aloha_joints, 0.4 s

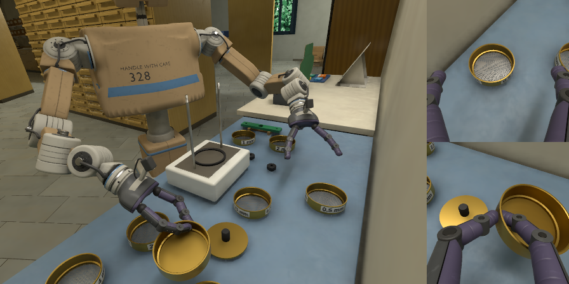R joints 48 19 -24 63 -47 -20 119, 644 -150 109, 66 56 -50, 68 -73 8, 0, tips 0 -6 144, 0 6 146. L joints 39 33 -17 82 -53 -28 141, 610 270 117, 72 -39 -57, -47 -88 1, 126, tips 0 75 146, 0 -74 147. Torso joints 453. Base. Camera 983 -261 461, -79 43 -44, 51 86 -6
[0.681, 0.568, -0.294, 1.431, -0.928, -0.492, 2.458, 1.00, 0.000, 0.075, 0.146, 0.000, -0.074, 0.147, 0.833, 0.330, -0.426, 1.106, -0.814, -0.351, 2.075, 0.00, 0.000, -0.006, 0.144, 0.000, 0.006, 0.146, 0.453, 0.000, 0.000, 0.000]

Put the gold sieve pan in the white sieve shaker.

[0.682, 0.568, -0.294, 1.430, -0.927, -0.492, 2.457, 1.00, 0.000, 0.075, 0.146, 0.000, -0.074, 0.147, 0.833, 0.330, -0.426, 1.105, -0.813, -0.351, 2.074, 0.00, 0.000, 0.019, 0.129, 0.000, -0.034, 0.116, 0.453, -0.010, 0.019, -0.073]
